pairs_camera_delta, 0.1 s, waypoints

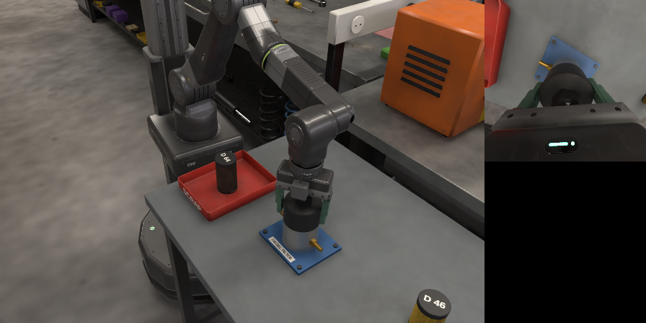R 132 113 940, 2 78 62, 92 22 -31, 88. Base. Camera 1592, -2 -79 -62

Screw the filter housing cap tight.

position x=+1 y=+1 z=+0 rotation rx=-0.1 ry=+0.3 rz=+0.2 grip=-45 | base forward=+0 left=+0 turn_left=+0.0
